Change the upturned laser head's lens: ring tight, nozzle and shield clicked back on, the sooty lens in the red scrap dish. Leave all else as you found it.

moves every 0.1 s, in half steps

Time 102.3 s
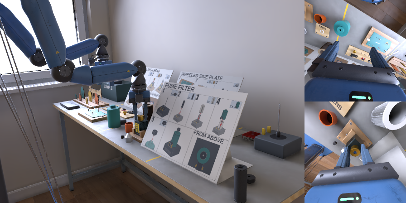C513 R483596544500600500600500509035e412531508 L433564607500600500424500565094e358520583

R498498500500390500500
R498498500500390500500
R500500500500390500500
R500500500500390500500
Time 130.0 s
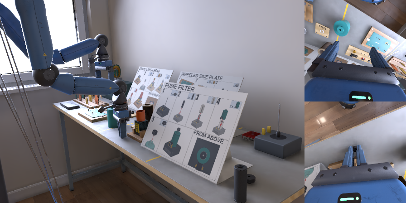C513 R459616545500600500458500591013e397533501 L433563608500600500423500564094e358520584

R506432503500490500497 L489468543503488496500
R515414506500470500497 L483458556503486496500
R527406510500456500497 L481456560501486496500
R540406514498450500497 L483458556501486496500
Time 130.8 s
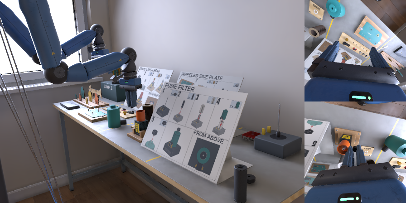C513 R475579550500600500416500554013e408532507 L427550626505600502415503552094e357518591

R567428523500452500497
R571430523500452500497
R573432525498452500497
R573434525498452500497
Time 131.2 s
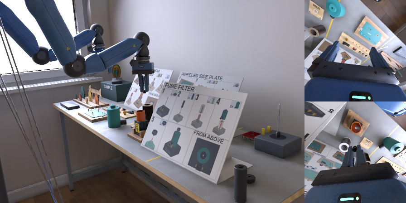C513 R490564555500600500402500520013e424527516 L427549626505600502414503552094e357518591

R575434526500452498497
R577436526503450494497
R575440526503450494506
R569446523501452496500
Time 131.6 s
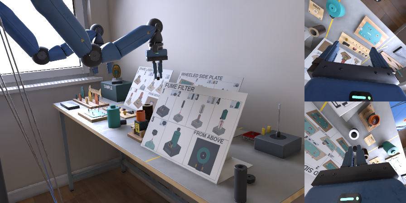C513 R507550561502600501402502482013e439518524 L427550626505600502414503552094e357518591

R560456519498452500500
R546470515497452504500
R533484511497462504500
R519496507
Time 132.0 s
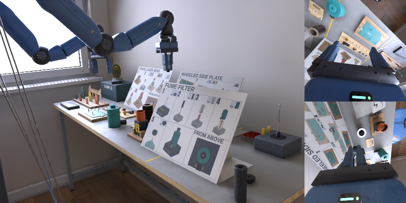C513 R518543565500600500413500451013e450508529 L427550626505600502414503552094e357518591

R508502503500496500500
R502502500 L498498500
hold
hold
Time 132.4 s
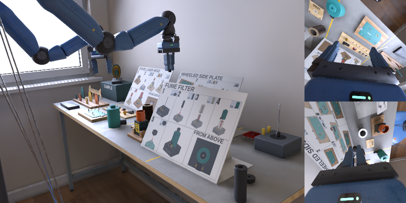C513 R519544565500600500414500449013e451507529 L427549626505600502414503552094e357518591

hold
B501498500
B502491500
B504482500
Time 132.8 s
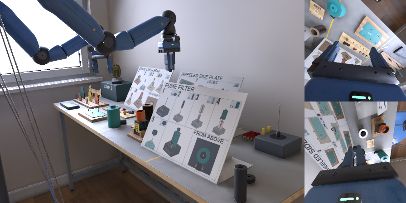C513 R520543565500600500414500449013e452507528 L429549626505600502414503552094e359518591

B507472500
B509463500
B511455499
B512449499
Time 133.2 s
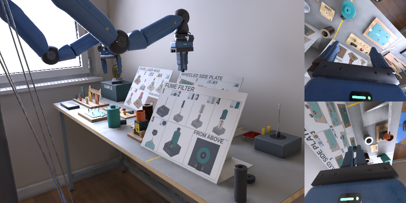C513 R537544556500600500414500449013e466507521 L445549617505600502415503552094e373518584

B514443500
B515439500
B515437500
B515436500
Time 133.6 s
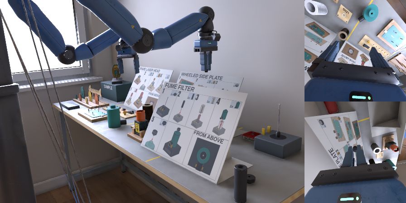C513 R562544543500600500414500449013e491507509 L470550604505600502415503552094e397518571

B516435500
B516436499
B515439499
B513443500
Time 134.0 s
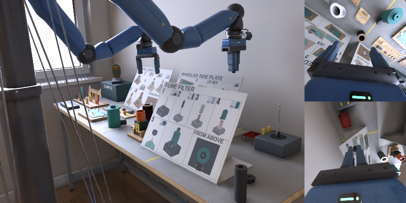C513 R588544530500600500414500450013e517507496 L497550591505600502415503552094e423518558

B512448500
R494496501 B511454500
B510462500
B507470500
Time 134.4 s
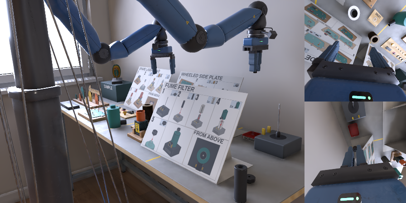C513 R605544521500600500414500450013e536507486 L514549582504600502415503552094e442518548

L495500503 B505479500
B503489500
hold
hold
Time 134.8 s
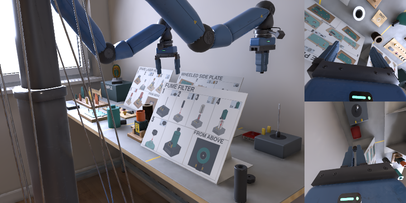C513 R609544519499600500414500450013e541507483 L518550580504600502415503552094e447518546

B500500500
R498506500e500508500 L498506500e500508500
R505524497e500522500 L505520497e500522500
R505540497e500536500 L507536497e500536500
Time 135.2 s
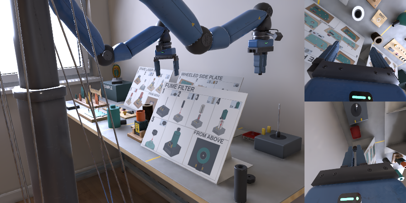C513 R609547519500600500414500450013e541510483 L517553580505600502415503552094e447521546

R502548498e500542500 L502548500e498542500
R500550502e498544500 L498552502e496544497
R496544501e500542500 L496546501e498542500
R496540501e500542500 L498540500e500540500
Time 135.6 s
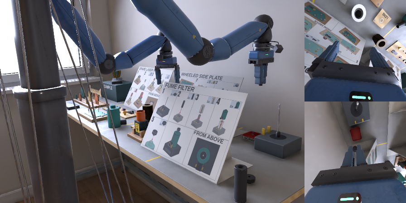C513 R609558519500600500414500450013e541519483 L517564580505600502415503552094e447530546

R498538500e500540500 L500538500e500540500
R500538498e500540500 L500538498e500540500
R502538498e502538500 L500538498e500540500
R502536500e502538500 L500534500e502540500
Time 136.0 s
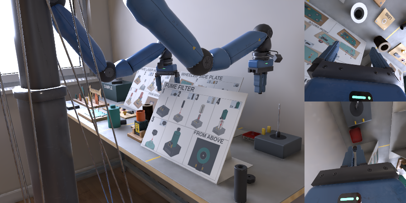C513 R609567519500600500414500450013e541528483 L518573580505600502415503552094e447539545

R500524502e504536503 L500524500e506536503
hold
hold
hold
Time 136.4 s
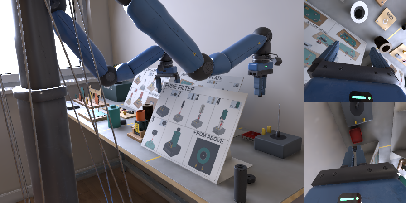C513 R609569519500600500414500450013e541532483 L518574580505600502415503552094e448543546

hold
hold
R497518504
R495538507
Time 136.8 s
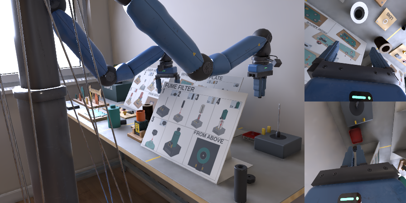C513 R609571520500600500414500450013e541533483 L518574580505600502415503552094e447543546

R493564507
R493584507
R495594505
R499594504
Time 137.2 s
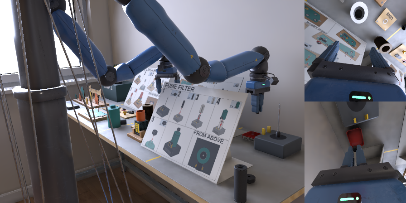C513 R607590521499600500414499450013e538535483 L518574580505600502415503552094e447543546

R500588502
R498576500500498498500
R498560500
R500546500
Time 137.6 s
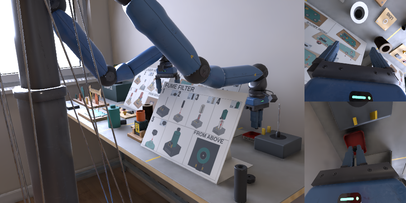C513 R607606521500600500414500449013e538535483 L518575580505600502415503552094e447543546

R500530500
R500518500
R500508500
hold
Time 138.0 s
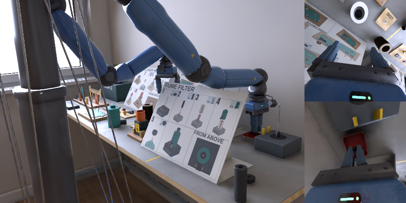C513 R607609521500600500414500449013e539534483 L518575580505600502415503552094e447543546

hold
hold
R488514496497500506500
R477528492494500511500
R483528493495500507500
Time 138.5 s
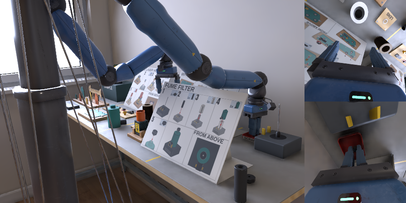C513 R604613520495600497414495449013e540533484 L518574580505600502415503552094e447543546

R492520497498500502513
hold
hold
hold
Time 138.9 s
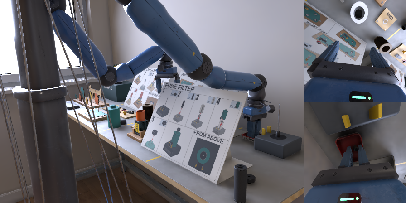C513 R604615520495600497414494449026e540532485 L518575580505600502415503552094e447543546

R498500500
hold
hold
hold
R500470500
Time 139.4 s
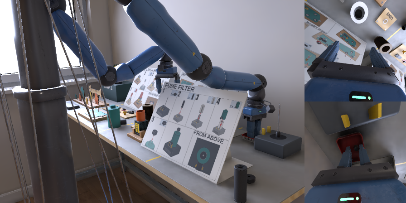C513 R604615520495600497414494449026e540532485 L518575580505600502415503552094e447543546

R500438500502500498540
R500416500503500496540
R500402500503500496540
R500394500501500496540
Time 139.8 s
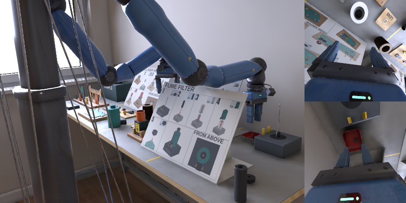C513 R604595520498600499414498449044e536537482 L518574580505600502415503552094e447543546

R500396500501500496540
R500400502502500498540
R500408500502500498528
R500430500
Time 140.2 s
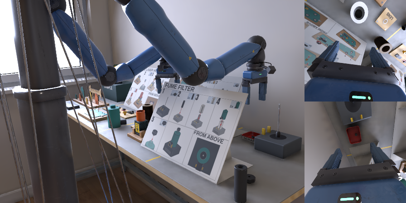C513 R604575520501600500414501449093e536537482 L518575580505600502415503552094e447543546

R500454500
R500476500
hold
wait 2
R500498500
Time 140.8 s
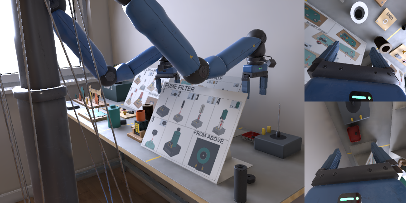C513 R604570520500600500414500449094e537535483 L518575580505600502415503552094e447543546

hold
hold
hold
hold
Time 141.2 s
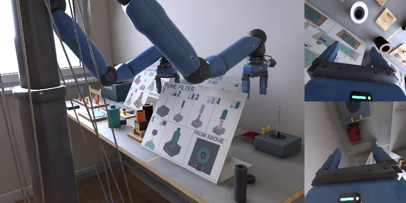C513 R604570520500600500414500449094e537535483 L518575580505600502415503552094e447543546

hold
hold
hold
hold
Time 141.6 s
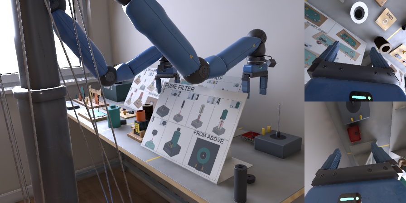C513 R604570520500600500414500449094e537535483 L518575580505600502415503552094e447543546

R500500500
done
